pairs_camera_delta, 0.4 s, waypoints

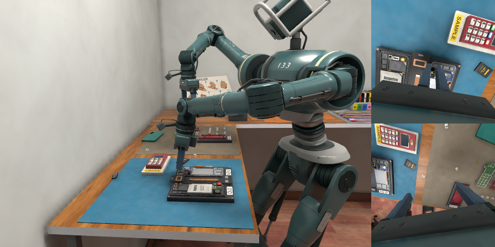R 15 -75 1243, 3 97 23, -31 -21 93, 110. L -20 144 994, -14 96 26, 12 -24 96, 13. Base. Camera 429, -4 -97 -23

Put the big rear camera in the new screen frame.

R: position x=+0 y=+0 z=+0 | L: position x=+2 y=+5 z=+10 rotation rx=+0.2 ry=+0.0 rz=+0.0 grip=-2 | base forward=+0 left=+0 turn_left=+0.0
